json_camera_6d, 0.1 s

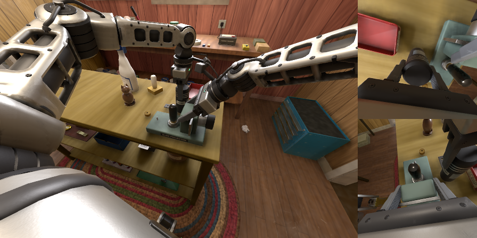R 25 -30 435, -65 37 66, 30 -67 68, 79. L 16 -116 529, 0 71 70, -29 67 -68, 60. Base. Head 27 45. Camera 1296, 0 -71 -71
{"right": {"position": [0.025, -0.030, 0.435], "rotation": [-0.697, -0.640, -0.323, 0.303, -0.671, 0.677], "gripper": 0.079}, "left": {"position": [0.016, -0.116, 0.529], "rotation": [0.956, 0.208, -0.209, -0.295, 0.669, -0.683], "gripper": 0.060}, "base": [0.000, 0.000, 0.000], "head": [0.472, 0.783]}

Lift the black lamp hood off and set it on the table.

{"right": {"position": [0.025, -0.030, 0.435], "rotation": [-0.697, -0.640, -0.323, 0.303, -0.671, 0.677], "gripper": 0.072}, "left": {"position": [0.015, -0.105, 0.540], "rotation": [0.956, 0.207, -0.209, -0.294, 0.670, -0.681], "gripper": 0.055}, "base": [0.000, 0.000, 0.000], "head": [0.471, 0.780]}
